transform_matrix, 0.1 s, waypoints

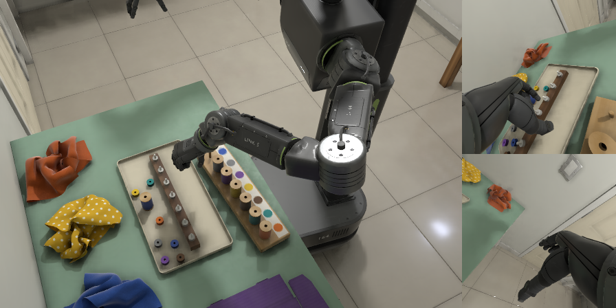R 494 -281 247, 0 0 -100, 100 0 0, 81, tips 13 -10 103, 18 89 104, 3 90 105, -11 90 102, -24 88 86. L 497 205 106, -1 0 -100, -95 30 1, 30, tips 13 -10 105, 12 -68 106, 5 -36 62, -8 -35 54, -18 -33 49. Base. Camera 594 910 1065, -18 -58 -79, -96 29 0
right matrix: 0.000 1.000 -0.002 0.494 1.000 0.000 0.000 -0.281 0.000 -0.002 -1.000 0.247; gripper: 0.081; thumb: 0.013 -0.010 0.103; index: 0.018 0.089 0.104; middle: 0.003 0.090 0.105; ring: -0.011 0.090 0.102; little: -0.024 0.088 0.086
left matrix: -0.300 -0.954 -0.007 0.497 -0.954 0.300 -0.001 0.205 0.003 0.007 -1.000 0.106; gripper: 0.030; thumb: 0.013 -0.010 0.105; index: 0.012 -0.068 0.106; middle: 0.005 -0.036 0.062; ring: -0.008 -0.035 0.054; little: -0.018 -0.033 0.049
base: 0.000 0.000 0.000

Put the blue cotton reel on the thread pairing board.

right matrix: 0.000 1.000 -0.001 0.493 1.000 0.000 0.000 -0.281 0.000 -0.001 -1.000 0.248
left matrix: -0.216 -0.976 0.002 0.595 -0.976 0.216 0.001 0.229 -0.001 -0.001 -1.000 0.096; thumb: 0.012 -0.010 0.105; middle: 0.005 -0.037 0.062; ring: -0.008 -0.034 0.054
